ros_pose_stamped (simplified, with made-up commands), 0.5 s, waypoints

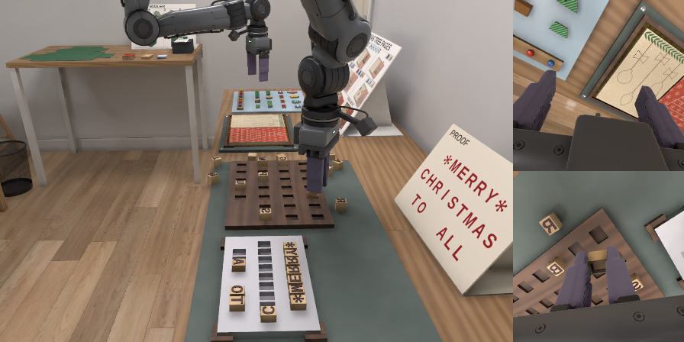R 246 -448 94, 0 0 -100, -73 -69 0, 21. L 395 242 148, 0 0 -100, 0 -100 0, 94. Base. Camera -122 -1081 465, 32 84 -43, 93 -36 -1
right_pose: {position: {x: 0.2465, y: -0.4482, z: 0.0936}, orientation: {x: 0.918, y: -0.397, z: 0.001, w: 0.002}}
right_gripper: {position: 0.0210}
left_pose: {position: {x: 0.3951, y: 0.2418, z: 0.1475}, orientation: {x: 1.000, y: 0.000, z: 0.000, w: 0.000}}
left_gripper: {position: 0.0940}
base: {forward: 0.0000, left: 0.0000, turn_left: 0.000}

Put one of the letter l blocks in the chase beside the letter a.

right_pose: {position: {x: 0.1509, y: -0.4878, z: 0.0935}, orientation: {x: 0.994, y: 0.106, z: 0.002, w: -0.002}}
right_gripper: {position: 0.0121}
left_pose: {position: {x: 0.3951, y: 0.2417, z: 0.1475}, orientation: {x: 1.000, y: 0.000, z: 0.000, w: 0.000}}
base: {forward: 0.0000, left: -0.0002, turn_left: 0.000}
